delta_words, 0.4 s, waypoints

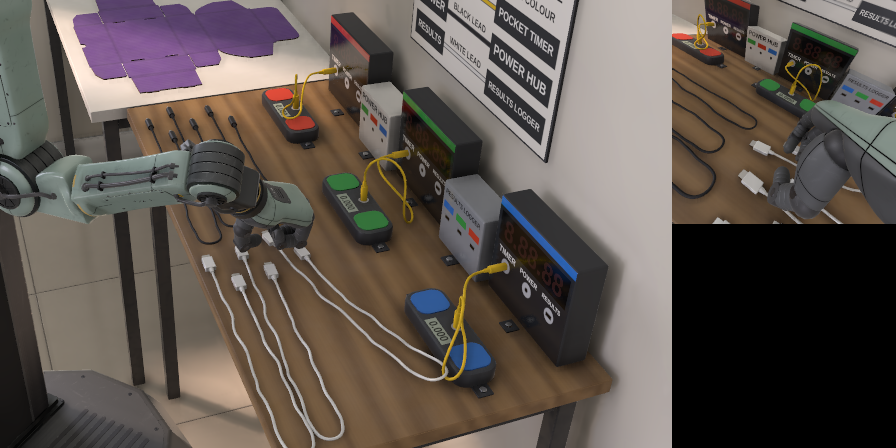R -73 889 1216, -15 96 25, 85 0 52, 12, tips 22 34 129, 23 79 131, 8 52 90, -13 48 79. Base. Camera 1702, 2 57 82, 100 -4 0

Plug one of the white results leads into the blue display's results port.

R right 5 down 30 away 39 cw 1 tipleft 1 open 1t500500500i500500500m500500500r500500500 B500500500
